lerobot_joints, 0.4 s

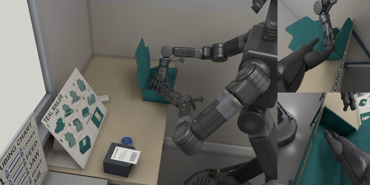R joints 41 26 -39 67 67 -82 -70, 493 -197 833, -1 -18 -98, 1 98 -18, 30, tips 55 104 74, 27 143 96, 5 154 101, -18 145 98, -40 122 85. L joints 39 37 -85 112 -19 -39 69, 402 -11 878, 40 -28 -87, -65 59 -48, 59, tips 74 -75 84, 34 -145 95, 6 -153 102, -14 -115 119, -32 -103 103. Torso joints 386. Base. Camera 19 1269 1901, 32 -74 -59, -92 -40 1
{"right_j1.pos": 41.2, "right_j2.pos": 26.4, "right_j3.pos": -38.8, "right_j4.pos": 67.5, "right_j5.pos": 67.2, "right_j6.pos": -82.1, "right_j7.pos": -70.1, "right_grip.pos": 31, "right_thumb_x.pos": 55.1, "right_thumb_y.pos": 103.8, "right_thumb_z.pos": 74.5, "right_index_x.pos": 26.9, "right_index_y.pos": 143.5, "right_index_z.pos": 96.5, "right_middle_x.pos": 4.6, "right_middle_y.pos": 154.3, "right_middle_z.pos": 101.3, "right_ring_x.pos": -17.9, "right_ring_y.pos": 144.5, "right_ring_z.pos": 97.5, "right_little_x.pos": -39.6, "right_little_y.pos": 122.3, "right_little_z.pos": 85.0, "left_j1.pos": 39.3, "left_j2.pos": 36.7, "left_j3.pos": -84.7, "left_j4.pos": 112.1, "left_j5.pos": -18.8, "left_j6.pos": -39.5, "left_j7.pos": 68.9, "left_grip.pos": 62, "left_thumb_x.pos": 74.0, "left_thumb_y.pos": -74.8, "left_thumb_z.pos": 83.8, "left_index_x.pos": 34.2, "left_index_y.pos": -144.7, "left_index_z.pos": 95.2, "left_middle_x.pos": 5.5, "left_middle_y.pos": -153.4, "left_middle_z.pos": 102.5, "left_ring_x.pos": -13.8, "left_ring_y.pos": -115.3, "left_ring_z.pos": 119.1, "left_little_x.pos": -31.9, "left_little_y.pos": -103.2, "left_little_z.pos": 102.8, "t1.pos": 386.3, "forward.pos": 0.0, "left.pos": 0.0, "turn_left.pos": 0.0}

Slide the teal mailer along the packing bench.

{"right_j1.pos": 43.6, "right_j2.pos": 24.0, "right_j3.pos": -40.4, "right_j4.pos": 63.0, "right_j5.pos": 66.1, "right_j6.pos": -82.2, "right_j7.pos": -73.1, "right_grip.pos": 30, "right_thumb_x.pos": 55.9, "right_thumb_y.pos": 104.2, "right_thumb_z.pos": 74.0, "right_index_x.pos": 27.0, "right_index_y.pos": 143.2, "right_index_z.pos": 96.4, "right_middle_x.pos": 4.7, "right_middle_y.pos": 154.6, "right_middle_z.pos": 100.3, "right_ring_x.pos": -17.7, "right_ring_y.pos": 143.7, "right_ring_z.pos": 98.1, "right_little_x.pos": -39.5, "right_little_y.pos": 122.4, "right_little_z.pos": 85.0, "left_j1.pos": 58.0, "left_j2.pos": 40.5, "left_j3.pos": -93.9, "left_j4.pos": 117.6, "left_j5.pos": 13.8, "left_j6.pos": -45.0, "left_j7.pos": 56.4, "left_grip.pos": 62, "left_thumb_x.pos": 73.7, "left_thumb_y.pos": -74.8, "left_thumb_z.pos": 83.5, "left_index_x.pos": 34.3, "left_index_y.pos": -144.7, "left_index_z.pos": 95.4, "left_middle_x.pos": 5.4, "left_middle_y.pos": -154.2, "left_middle_z.pos": 101.9, "left_ring_x.pos": -13.7, "left_ring_y.pos": -114.8, "left_ring_z.pos": 119.3, "left_little_x.pos": -31.8, "left_little_y.pos": -103.4, "left_little_z.pos": 102.8, "t1.pos": 386.3, "forward.pos": 0.0, "left.pos": -0.1, "turn_left.pos": 0.0}
